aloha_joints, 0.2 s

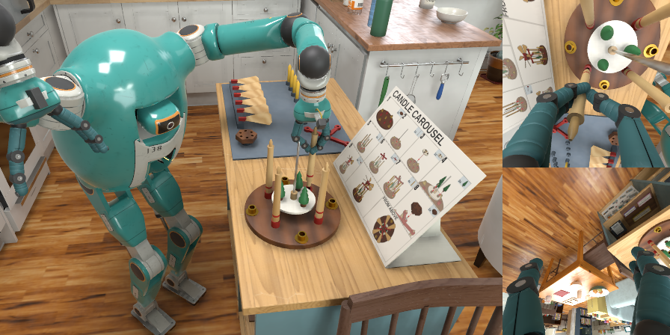R joints 97 127 -39 124 121 -93 -57, 334 -387 339, 34 0 -94, 0 100 0, 126, tips 0 -75 146, 12 74 147, -12 74 147. L joints 115 53 -77 86 -82 96 -80, 549 138 176, 3 8 -100, -74 -66 -8, 0, tips 0 7 144, 12 -2 144, -12 -15 146. Torso joints 427. Base. Camera 901 -633 728, -46 66 -60, 82 58 1
[2.011, 0.932, -1.344, 1.504, -1.426, 1.674, -1.395, 0.00, 0.000, 0.007, 0.144, 0.012, -0.002, 0.144, -0.012, -0.015, 0.146, 1.686, 2.219, -0.683, 2.168, 2.119, -1.617, -0.995, 1.00, 0.000, -0.075, 0.146, 0.012, 0.074, 0.147, -0.012, 0.074, 0.147, 0.427, 0.000, 0.000, 0.000]

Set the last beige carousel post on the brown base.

[2.009, 0.927, -1.345, 1.500, -1.428, 1.671, -1.395, 0.00, 0.000, -0.009, 0.136, 0.012, -0.006, 0.146, -0.012, 0.013, 0.130, 1.686, 2.219, -0.683, 2.168, 2.119, -1.617, -0.995, 1.00, 0.000, -0.075, 0.146, 0.012, 0.074, 0.147, -0.012, 0.074, 0.147, 0.427, 0.000, 0.000, 0.000]
